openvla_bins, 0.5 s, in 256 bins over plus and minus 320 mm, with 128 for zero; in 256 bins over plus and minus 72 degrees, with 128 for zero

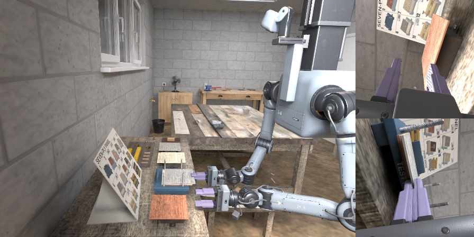R 81 301 1102, -100 -2 -4, 2 -97 -24, 2. L 83 323 861, -100 -2 -4, -3 97 24, 42. Base. Camera 597, 3 -97 -24

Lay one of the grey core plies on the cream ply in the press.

122 128 128 128 128 128 0 128 128 128 128 128 128 114 128 128 128
